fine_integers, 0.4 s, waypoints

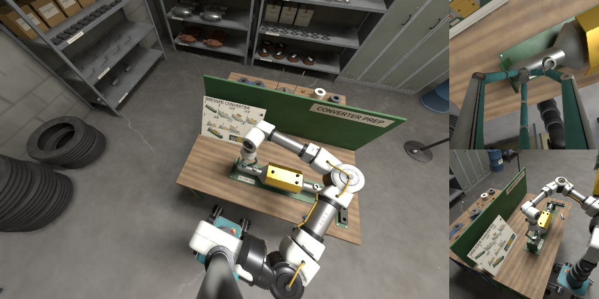R 455 52 138, 0 0 -100, -75 -66 0, 33, tips 0 -23 199, 20 12 199, -20 12 199. Base. Camera 98 22 991, 41 19 -89, 41 -91 0
45454,5189,13765,28649,-12855,-9,3320,0,-2265,19930,1992,1163,19901,-2019,1158,19949,0,0,0

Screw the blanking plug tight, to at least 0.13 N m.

45392,5181,13748,31285,2574,-22,3319,0,-2251,19929,2044,1144,19915,-2074,1172,19943,-7,-7,1
